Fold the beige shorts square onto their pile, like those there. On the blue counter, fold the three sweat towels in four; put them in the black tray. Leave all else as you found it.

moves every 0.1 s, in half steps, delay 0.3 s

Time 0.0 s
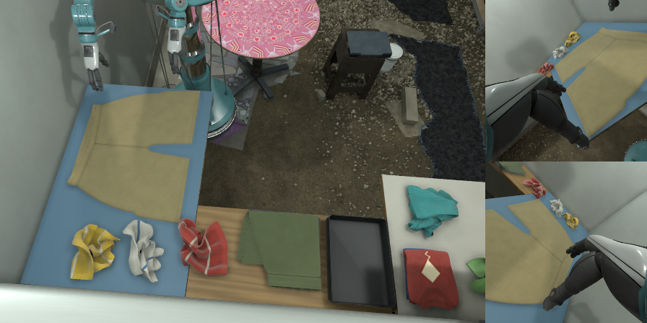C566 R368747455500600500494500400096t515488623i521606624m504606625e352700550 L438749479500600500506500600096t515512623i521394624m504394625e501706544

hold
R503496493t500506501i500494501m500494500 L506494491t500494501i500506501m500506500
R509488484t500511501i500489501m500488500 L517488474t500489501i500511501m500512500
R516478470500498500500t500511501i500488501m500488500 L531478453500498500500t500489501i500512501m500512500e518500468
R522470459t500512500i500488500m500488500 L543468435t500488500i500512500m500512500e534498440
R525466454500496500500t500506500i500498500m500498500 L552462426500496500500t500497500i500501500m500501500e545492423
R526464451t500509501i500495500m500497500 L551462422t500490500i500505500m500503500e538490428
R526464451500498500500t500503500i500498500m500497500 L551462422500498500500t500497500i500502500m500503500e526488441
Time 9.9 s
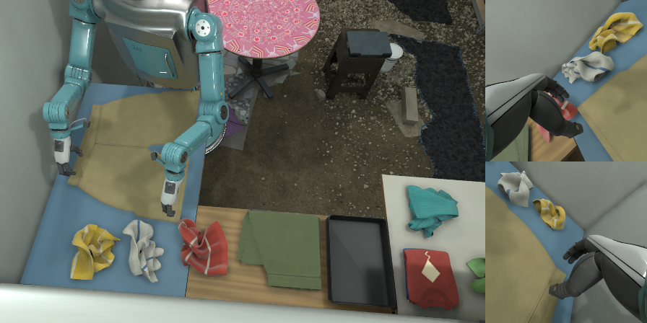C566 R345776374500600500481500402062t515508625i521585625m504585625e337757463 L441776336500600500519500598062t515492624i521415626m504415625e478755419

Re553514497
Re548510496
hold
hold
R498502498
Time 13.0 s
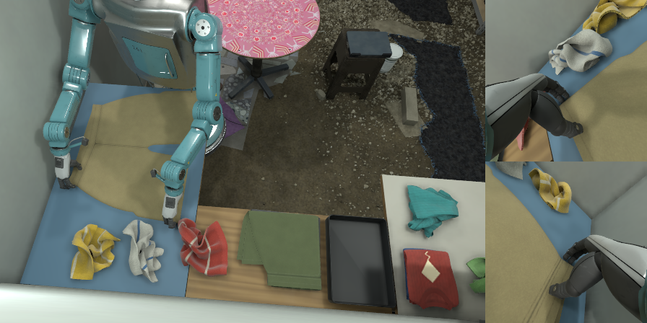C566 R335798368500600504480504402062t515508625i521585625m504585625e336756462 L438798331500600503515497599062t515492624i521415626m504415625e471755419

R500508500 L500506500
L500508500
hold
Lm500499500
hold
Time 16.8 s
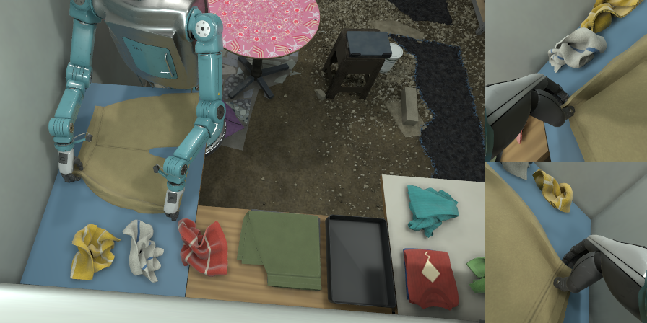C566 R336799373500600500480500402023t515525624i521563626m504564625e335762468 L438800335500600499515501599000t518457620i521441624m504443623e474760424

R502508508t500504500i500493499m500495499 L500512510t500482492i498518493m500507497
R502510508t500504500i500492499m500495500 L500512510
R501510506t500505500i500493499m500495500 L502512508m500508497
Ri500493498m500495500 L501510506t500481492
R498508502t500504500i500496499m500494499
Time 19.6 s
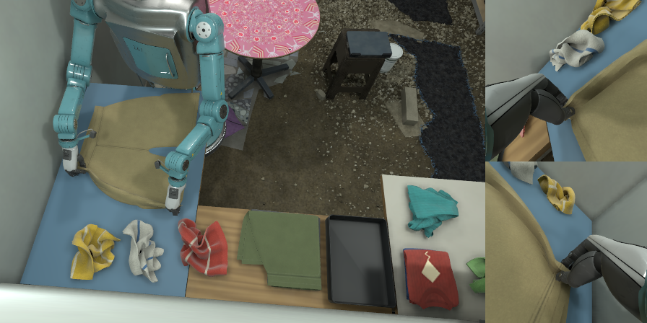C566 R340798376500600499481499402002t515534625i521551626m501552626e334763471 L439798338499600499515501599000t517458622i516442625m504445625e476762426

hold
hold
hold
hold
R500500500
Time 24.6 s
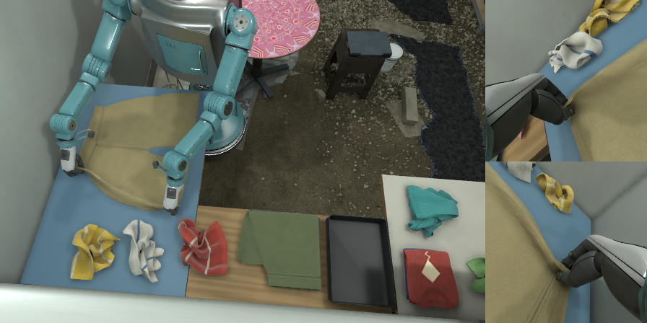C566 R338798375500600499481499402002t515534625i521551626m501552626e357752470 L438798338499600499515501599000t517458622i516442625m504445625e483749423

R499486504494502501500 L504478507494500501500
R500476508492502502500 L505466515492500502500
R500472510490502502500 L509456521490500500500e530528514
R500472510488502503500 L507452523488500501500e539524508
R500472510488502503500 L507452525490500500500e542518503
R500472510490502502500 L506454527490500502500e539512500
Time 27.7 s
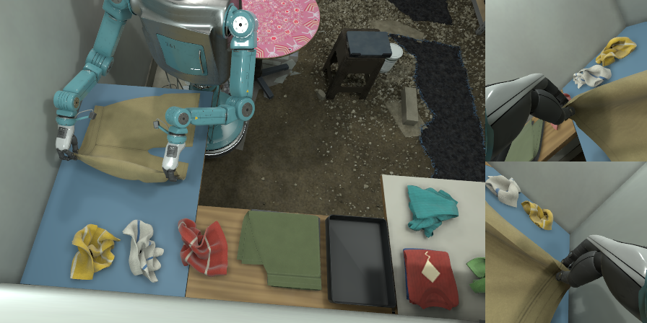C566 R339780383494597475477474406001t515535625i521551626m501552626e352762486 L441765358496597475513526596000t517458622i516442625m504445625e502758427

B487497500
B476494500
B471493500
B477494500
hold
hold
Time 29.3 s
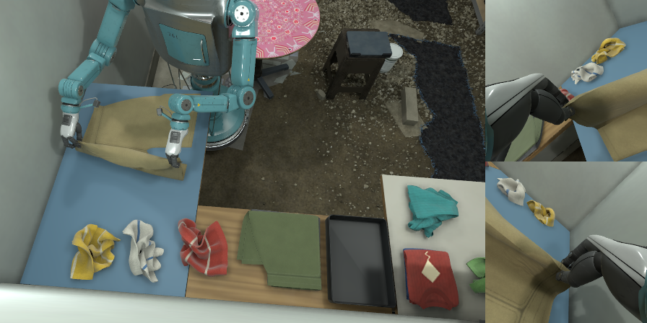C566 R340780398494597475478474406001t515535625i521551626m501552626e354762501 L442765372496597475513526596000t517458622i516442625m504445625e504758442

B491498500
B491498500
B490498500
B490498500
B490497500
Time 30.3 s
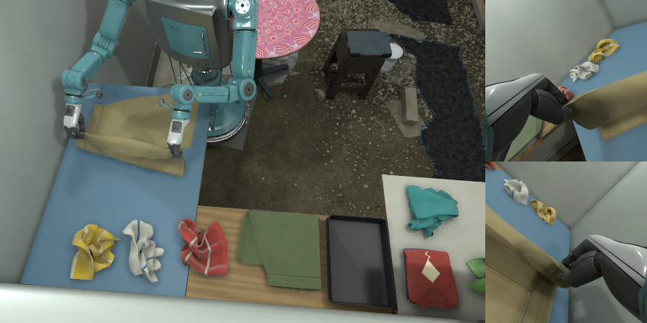C566 R340780408494597475477474406001t515535625i521551626m501552626e354762512 L443765383496597475513526596000t517458622i516442625m504445625e505758452

B490498500
B490498500
B491498500
B492498500
B492498500
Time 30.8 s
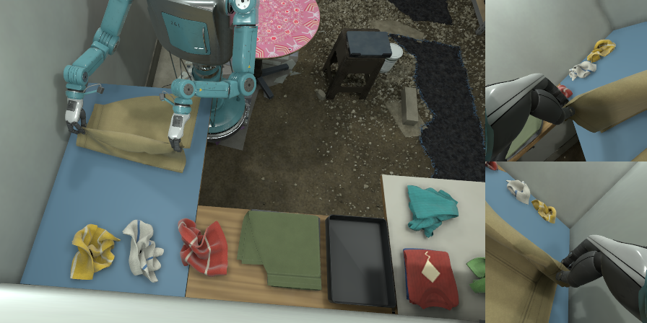C566 R341780414494597475477474406001t515535625i521551626m501552626e355762517 L444765388496597475513526596000t517458622i516442625m504445625e505758458

B493498500
B493498500
B494499500
B495499500
B496499500
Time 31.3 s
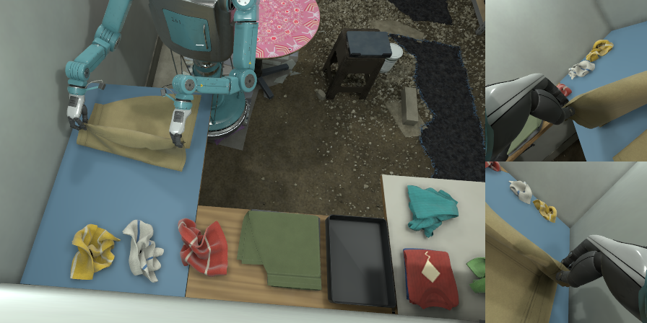C566 R341780418494597475478474406001t515535625i521551626m501552626e355762522 L444765393496597474513526596000t517458622i516442625m504445625e505758462

B497499500
B497499500
hold
hold
hold
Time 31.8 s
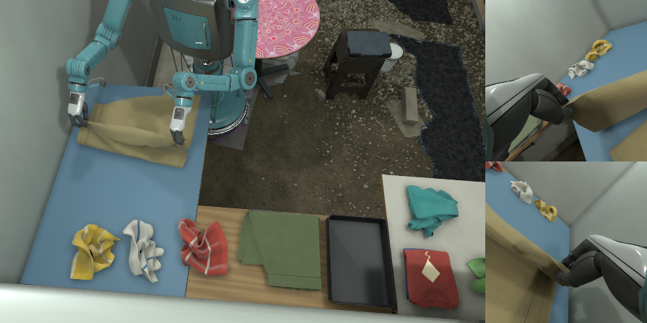C566 R341780421494597475477474406001t515535625i521551626m501552626e355762524 L444765396496597475513526596000t517458622i516442625m504445625e505758464

hold
hold
hold
hold
hold
hold
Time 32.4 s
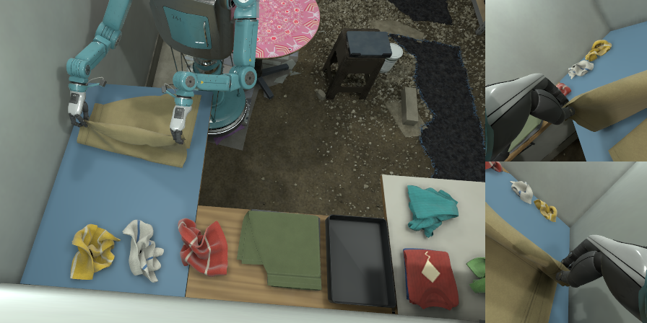C566 R342780421494597475477474406001t515535625i521551626m501552626e355762524 L444765396496597475513526596000t517458622i516442625m504445625e505758465

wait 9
R501500504498500500500 L501500512498500500500
R500500510496498501500 L501500524496500501500
R500502518494496501500 L504502538494500501500
R498502521492496502500 L504500546492500500500
R501502522490496502500 L503502553492500500500
R501504522490498502500 L503504554492500502500
R499504523492498502500 L505506554492498502500
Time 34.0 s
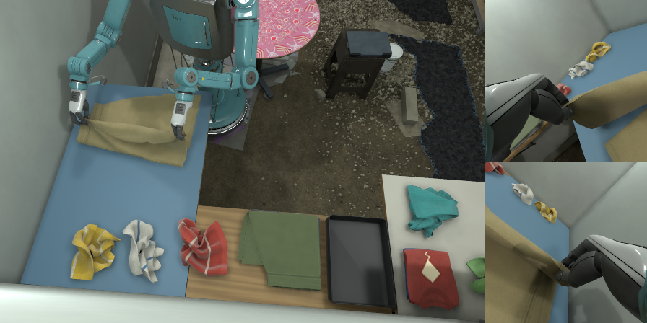C566 R342780424494596471480470407001t515535625i521551626m501552626e355764529 L445765403496595470513530595000t517458622i516442625m504445625e508762468

R498504521492496502500 L505504552490498500500
R500506520490496502500 L505506552492500500500
R500506520490496502500 L503510553492500502500e518516525
R500506518492496502500 L503514551492500502500
R499506516492496502500 L504518548492498500500
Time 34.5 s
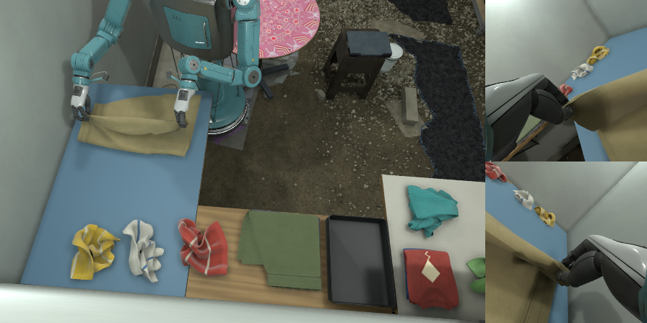C566 R342781429493593463483462409001t515535625i522551626m501552626e354767538 L446766417495593463512538592000t517458622i516442625m504445625e512768476

R499508516492498502500 L504522548492498500500
R499510516492498502500 L502524547492498502500
R499510516492496500500 L502526547494500501500
R497510515492496500500 L503528544494500499500
R497510517492498502500 L503528544492498500500e521510530
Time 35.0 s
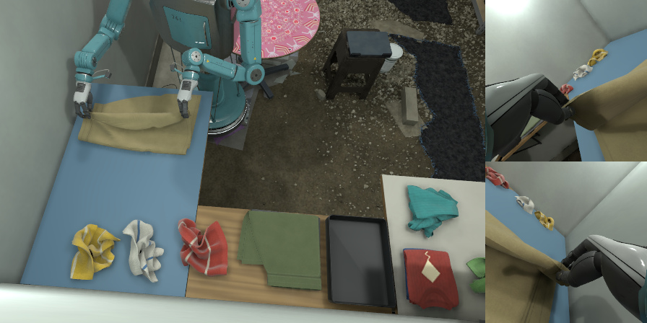C566 R342783434493590456486456412001t515535625i522551626m501551626e354769546 L447771429494589456511545589000t517458622i516442625m504445625e516773484

R499512516492498502500 L503530542492498502500e521510530
R499512516492496502500 L503532542492498502500e519510533
R499514516494496501500 L503534542494500499500
R499514516494498501500 L502534540494500499500
R499516516494498499500 L502536538494498501500
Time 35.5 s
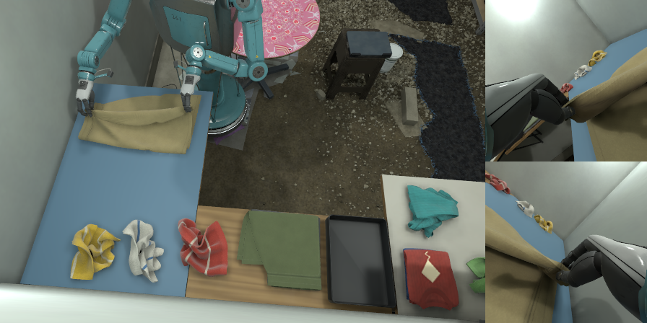C566 R341786438493586450489449415001t515536625i522551626m501551626e354770553 L447779441494586450509551586000t517458622i516442625m504445625e521776493

R499518516494498499500 L502538536494498501500
R499518515494498501500 L501538535494498501500
R499516513494498501500 L502532528494500499500
R500512510496498501500 L502524518496500499500
R499508504498498500500 L500514510
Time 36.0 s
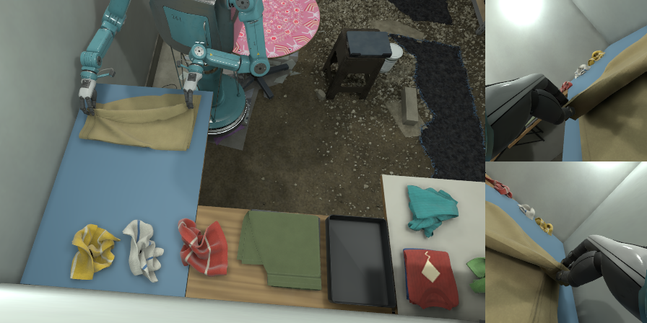C566 R341790442494583445491444417000t515536625i522551626m501551626e354770559 L448788450494583445508556583000t517458622i516442625m504445625e525778502

hold
R500500500 L500500500
hold
hold
L500500500
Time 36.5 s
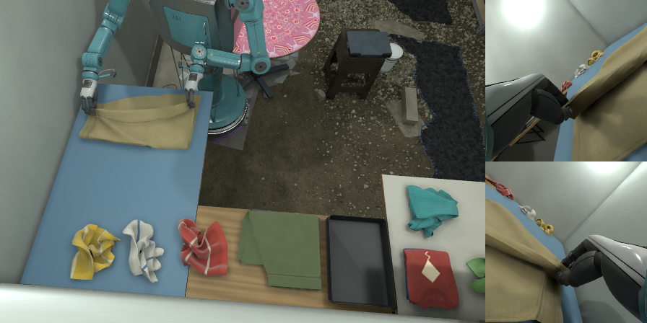C566 R341792443494582443492443418000t515536625i522551626m501551626e353769561 L448791453495582443508557582000t517458622i516442625m504445625e526778504

hold
R500502502 L503504503
R500506502 L506508509
R500508502 L508510510500498502500
R500508502 L506508509
L503506505
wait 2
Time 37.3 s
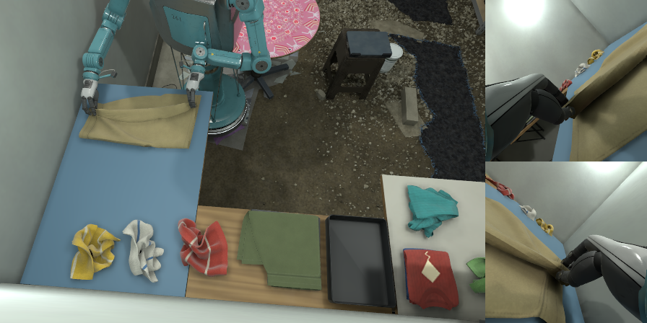C566 R341793443494582443492443418000t515536625i522551626m501551626e353769562 L449793455494582443507557582000t517458622i516442625m504445625e527778505

hold
Rt503528488i497480491m503491495 Lt501481491i504519492m500507496
Rt501512495i499499499m503502498 Lt500496498i504508497m500497499
Rt500492499i499513500m501516500 Lt498514501i503491499m500486500
Rt499485500i499519500m501516500 Lt496520502i500485500
Rt499482500i499519499m502515499 Lt496522502i500483500m500485501
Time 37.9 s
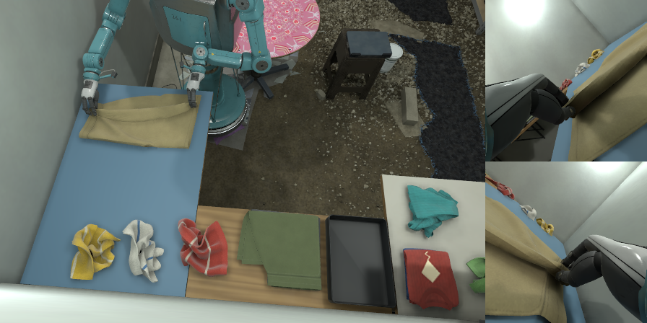C566 R341793443494582443492443418002t516536624i522553626m503554626e353769562 L450793455494582443507557582001t519459623i521442625m504443625e527778506

Rt500488501i500513499m501510500 Lt498513501i500491501m500493501
Rt500496500i500505499 Lt500504500i500498500
Rt500501500m500502500
Rt500502500i500499500
hold
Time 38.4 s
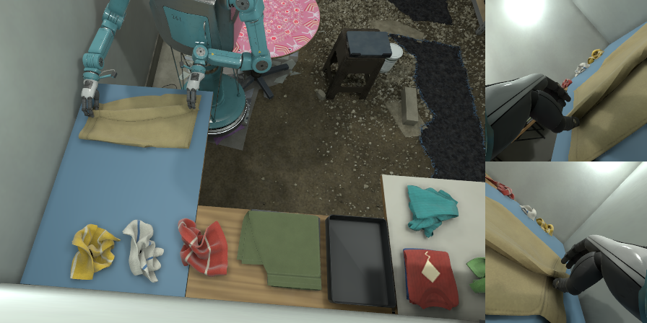C566 R341793443494582443492443418038t515519624i521573625m504572625e353769562 L450793455494582443507557582038t515480624i521427625m504428625e527778506

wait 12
R501494506 L501494506e501500494
R501488514502500498500 L500490510502502500500
R502478520 L502494508
R503474522504500499500 L501498504
R501482516
hold
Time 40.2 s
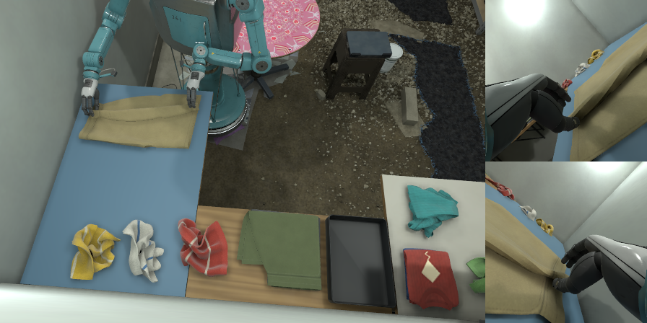C566 R341792445495583444492444418036t515521624i521572625m504572625e353769564 L450792456494582444508557582037t515479624i521427625m504428626e528778505

hold
hold
R502488498504500501500t500503500i500498500m500498500
R502478498510498500500t500508500i500492500m500492500
R502482498t500506500i500494500m500495500
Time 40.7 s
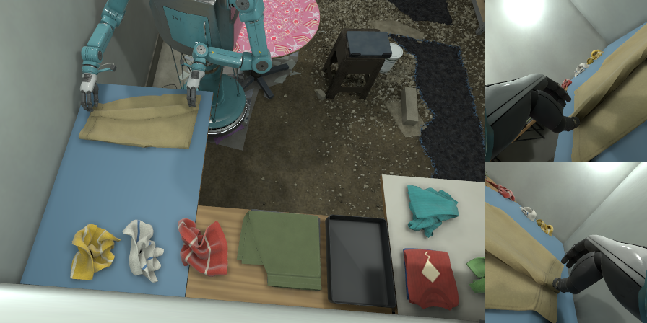C566 R342789448495584445492445417036t515521624i521572625m504572625e352768566 L450792456494583444508556582037t515479624i521427625m504428626e528778505

R500494500t501508498i500496499m500498499
Rt500501500i500499500m500499500
Rt500503500i500496500m500496500
Ri500498501m500497501
Rt500503500i500496500m500496500
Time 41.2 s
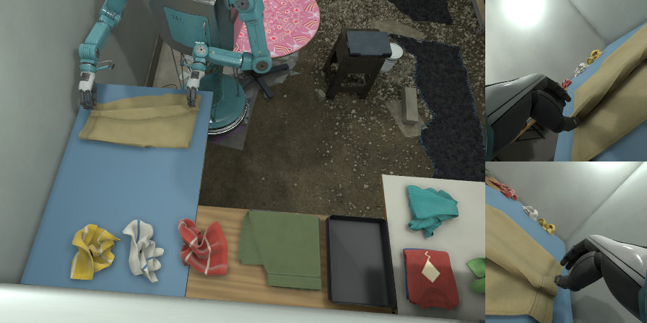C566 R342786448496586449492448415022t515529624i521566625m504567625e350767564 L450792456494583444508557582037t515479624i521427625m504428626e528778505

Rt500504499i500497499m500499499
Rt501514496i500490497m500495498
Rt500501500i500499500m500498500
R503488497504500499500t500504499i500497499m500498500 L504498499
R509474496512498499500t499492502i500505501m500502501 L509498496502500500500
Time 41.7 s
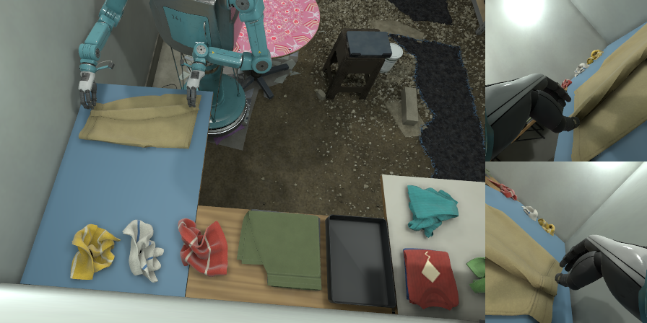C566 R342786448496586449492448415011t516535623i521559624m504562624e350767564 L450792456494583444508557582037t515479624i521427625m504428626e528778505

R528466488520496500500t500499500i500501500m500501500 L525492491504502499500
R549468479526496498500t500506498i500497499m500498499 L539484483504502499500
R566476476526494498500t501513496i500492498m500496499 L548478473506504499500
R572490474526492498500t501511497 L548476467508508498500
R574500474524492499500t499492503i500506502m500502501 L547474461508508498500e558464463
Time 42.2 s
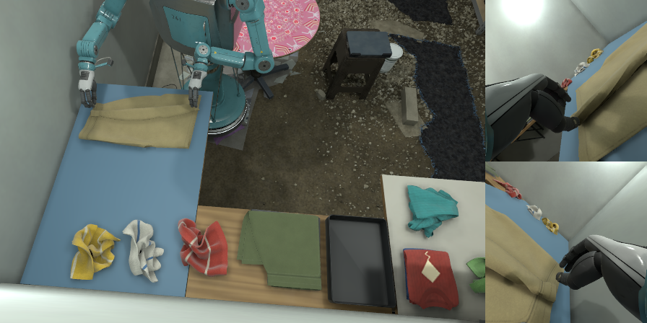C566 R349779445497593462494462408005t516538622i521557624m504560624e348766556 L456790454494584446509554583037t515479624i521427625m504428626e532776504

R577502475522492499500t499489504i500506503 L547472459508508498500e555458462
R577504477520492500500i500505502 L548470455508508498500e558452463
R575504478520492500500m500501501 L552470454508508498500e562444464
R572514481520492500500 L555468451510506498500e566434463
R566524484516494501500 L557468451512506497500e566424465
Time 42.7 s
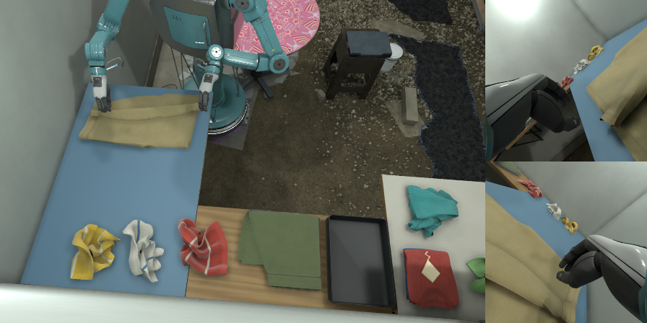C566 R367779440500598480500480402011t515534624i521560626m504561625e352766538 L467784445492588452516548586037t515479624i521427625m504428626e548766495

R559536487515494501500 L559468451514508497500
R553546489514494499500 L560470454514508497500
R541546491512496499500 L552470464512506497500
R530538496508496500500 L540478475510504498500
R516522499 L523486485
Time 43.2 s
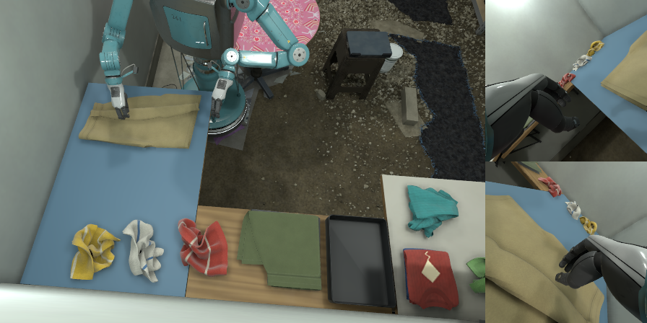C566 R385788436500600497506497400013t515533625i521560625m504561625e361766526 L483775432491593463524538590037t515479624i521427625m504428626e565745487

R506510499 L509496492502500500500
L502500498
hold
hold
R498508500502500500500
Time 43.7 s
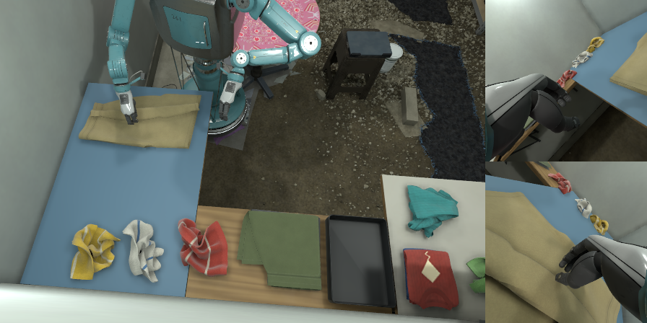C566 R388792436500600500508500400013t515533625i521560625m504561625e364767525 L488772429491594467525534591037t515479624i521427625m504428626e570736486

R498516500
R500522500504500501500
R500520500
R500512500
hold
hold
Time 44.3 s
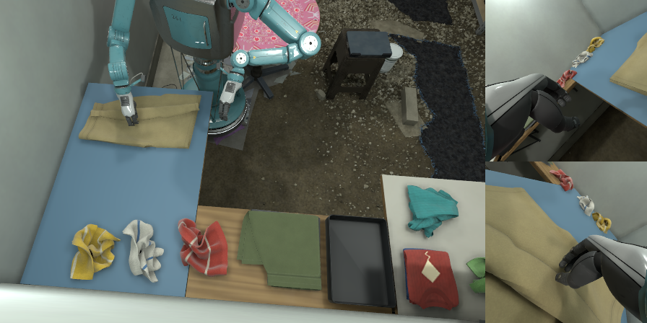C566 R388796436500600502508502400013t515533625i521560625m504561625e364768525 L488772429491594467525534591037t515479624i521427625m504428626e570736486

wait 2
R500502500
R500504500
R500506500
hold
R500504500
R500504500
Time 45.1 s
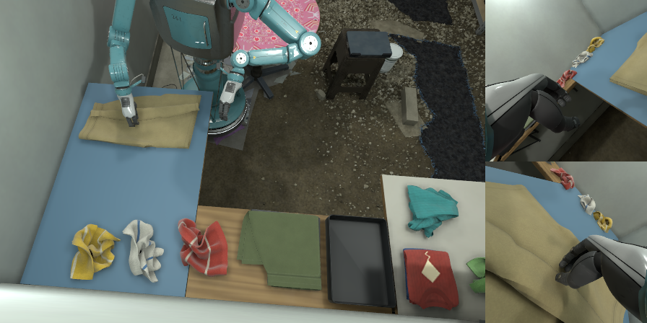C566 R388797436500600502508502400013t515533625i521560625m504561625e364768526 L488772429491594467525534591037t515479624i521427625m504428626e570736486

hold
hold
R500504500
hold
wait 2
R500502502t501494499i500505500m500505500
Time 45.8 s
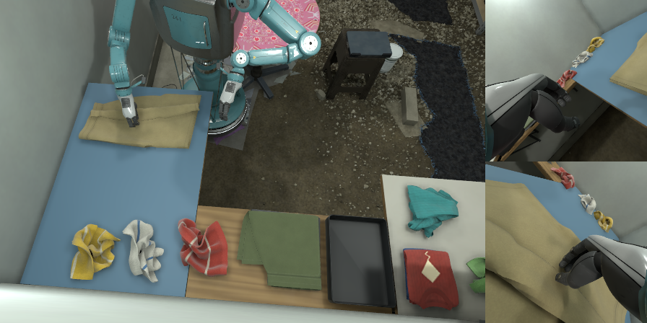C566 R388798436500600502508502400013t515533625i521560625m504561625e365768526 L488772429491594467525534591037t515479624i521427625m504428626e570736486

R501502504t501487499i500511500m500511500
R499502506t501479499i500516500m500515500
R499502506t501473499i500520500m500517500
R500502508t500470498i500525499m500522499
R500502508t500469496i500528497m500528498
R499504506t500471495i500528496m500531496
R499502506t501476494i500525495m500531495
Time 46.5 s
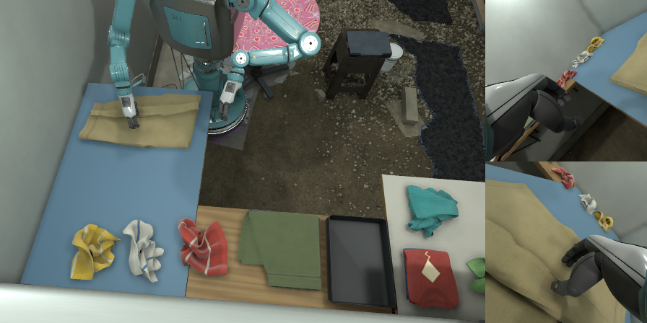C566 R388798437500600502508502400060t516506623i521583625m504581625e364769527 L488772429491594467525534591037t515479624i521427625m504428626e570736486

R499502506t500494500i500506500m500525495
R499502506t499507503i500497502m500513497
R499502506t499511505m500492504
R499502506i500496502m500485506
R499504506t500505502i500497501m500486505
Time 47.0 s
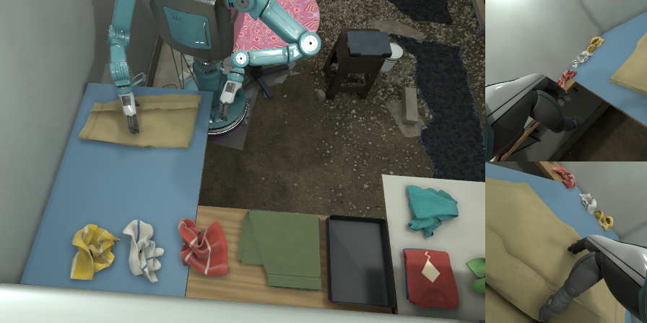C566 R388799439500600502508502400096t516482621i521609623m504623619e364769529 L488772429491594467525534591037t515479624i521427625m504428626e570736486

R500504508i500497501m500491502
R498506509t500503501m500492502
R498506509
R500506508m500493501
R500506510m500493501
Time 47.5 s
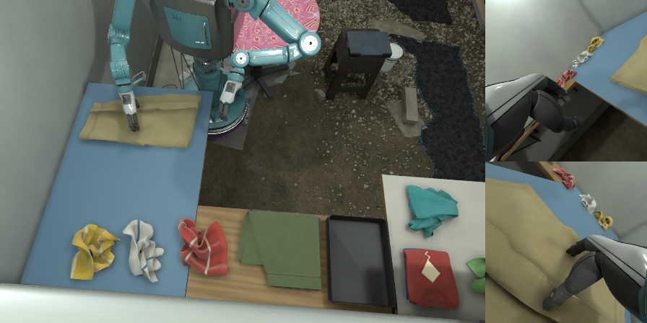C566 R387799441500600501508501400096t515488623i521605624m504609625e363770530 L488772429491594467525534591037t515479624i521427625m504428626e570736486

R498504511m500493501
R498506509
R500506508t499499500
R500506510m500495501
R498506511t500499499i501500499
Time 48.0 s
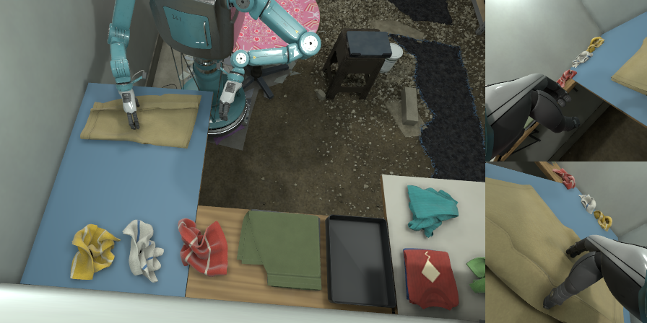C566 R387799442500600501508501400096t515489624i521605624m504606625e363770532 L488772429491594467525534591037t515479624i521427625m504428626e570736486

R498504509i501499500
R498504509t500499500i500498500
R498506511i500497501
R498506511i500495501
R500504508i500494502
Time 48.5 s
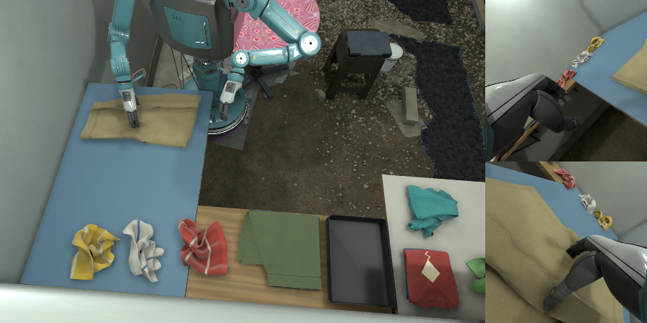C566 R387799444500600501508501400096t515488623i522604624m504605625e362770534 L488772429491594467525534591037t515479624i521427625m504428626e570736486

R500504508i500493502
R498506509i499492502m500498501
R498506511
R500506510m499499501
R500506508i500496501
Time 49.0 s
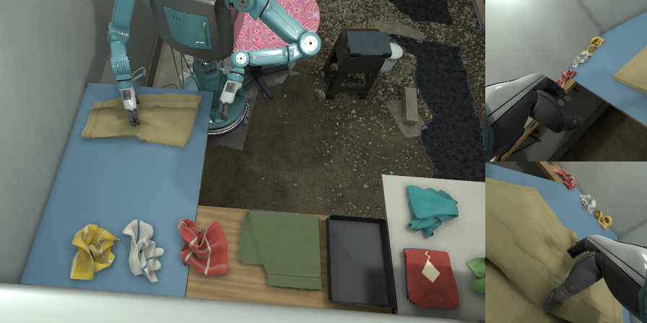C566 R387799446500600501508501400096t515488623i521598626m504604626e362771535 L488772429491594467525534591037t515479624i521427625m504428626e570736486

Ri500496501
R498504502
Rm500498500
Ri500498500
R498506502
Ri500499500
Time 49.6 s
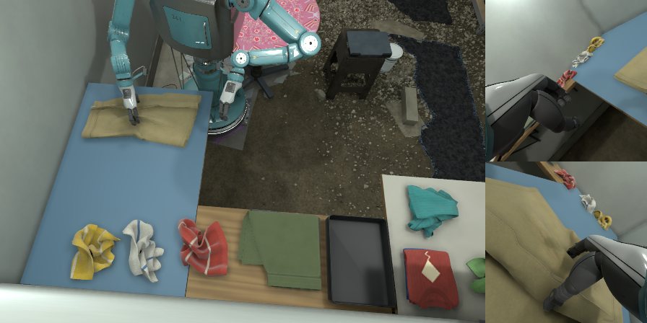C566 R387798447500600501508501400096t515488623i521595627m504606626e361771536 L488772429491594467525534591037t515479624i521427625m504428626e570736486

Ri500498501
hold
R500504502504502499500i500498500
R500502500508502500500i500499500
R500502498515500501500i500500499
R499502496516500501500
R499502496518500500500m500499500
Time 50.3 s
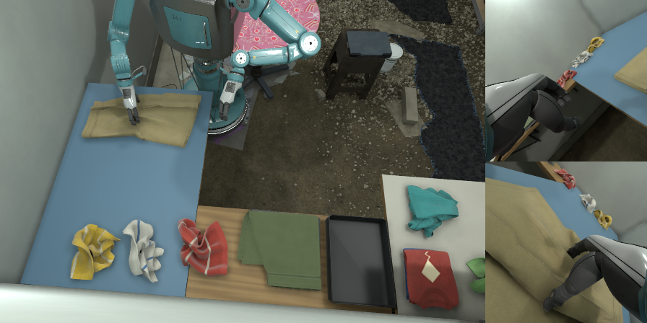C566 R387798447500600502507502400096t515487623i521595627m504606625e361771535 L488772429491594467525534591037t515479624i521427625m504428626e570736486

R500502498519500502500i500498501
R500504498519500502500i500497501
R499504496516500501500
R499506494516500501500i500499500
R500508490m500501501
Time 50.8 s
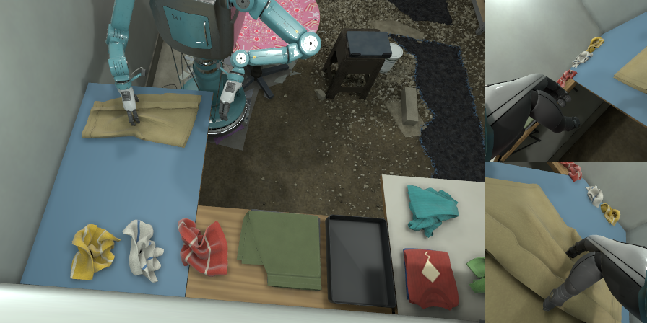C566 R387797447499599515507515401096t515487623i521594627m504606625e362768528 L488772429491594467525534591037t515479624i521427625m504428626e570736486

R501510485
R501510484
R500510482m500505500
R500510482m501507500
R500510482m501508500
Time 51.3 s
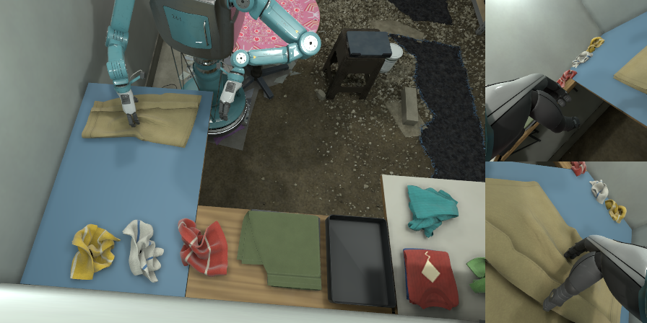C566 R387796443499598520507520402095t515487623i521593627m504602626e364766522 L488772429491594467525534591037t515479624i521427625m504428626e570736486

R500510482
R500510480i500501500m500508499
R500510480m500508499
R500510482i500501500
R500510490i500502500m499507499
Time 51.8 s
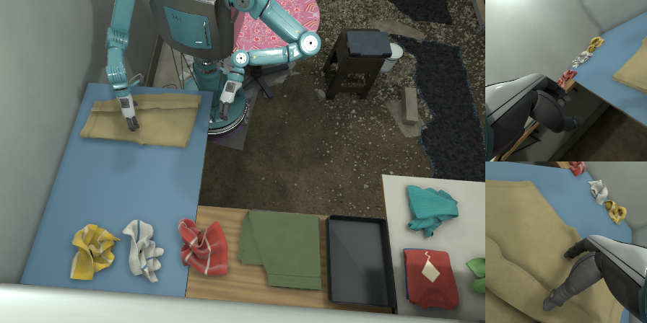C566 R387796438499598520507520402096t515487623i521593627m505604626e365764518 L488772429491594467525534591037t515479624i521427625m504428626e570736486

Rm499507499
Ri500502499m499507499
Ri500502499
Rm500506500
Ri500500501
R500502498502500500500t500509502i500495501m500497501
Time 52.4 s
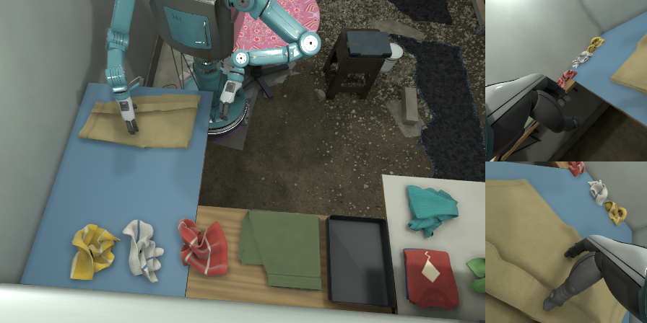C566 R387796436499598520507520402096t515487623i521596626m504607625e366763516 L488772429491594467525534591037t515479624i521427625m504428626e570736486

R500502498506500501500t500515501i500491499m500489500
R499502496510500500500t500515501i500493499m500488500
R501496496514500499500t500511500i500495499m500488500
R501492496515500501500t500504500m500488501
R500490500515500501500t500505500i500497500m500489500
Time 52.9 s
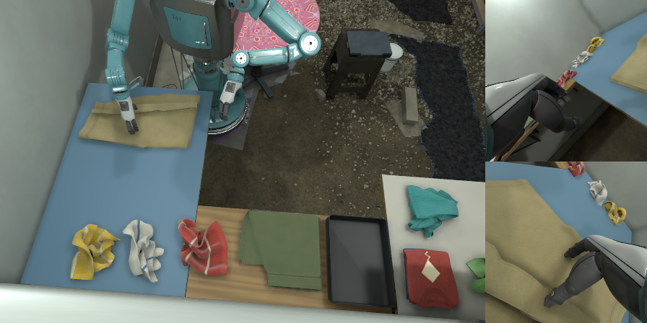C566 R387796435498597522507522403078t515501625i521589626m504599625e366762515 L488772429491594467525534591037t515479624i521427625m504428626e570736486

R501492504513500501500t500507500i500497500m500499500e492480483
R500496510t500501500i500501500m500499500e483488496
R499500515t500503500i500499500m500498500e483498508
R500502518t501511499i500493499m500493499e488506513
R500502518t500499500i500499500m500497500
